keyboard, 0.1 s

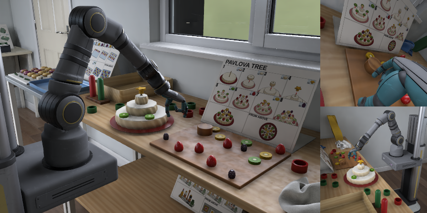R 60 430 1166, 1 99 12, 99 1 -14, 32, tips 12 8 104, 13 70 105, 5 36 62. Base. Camera 515, 0 32 95, 100 1 0

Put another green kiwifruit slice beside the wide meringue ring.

> d21 f1 s11 k1
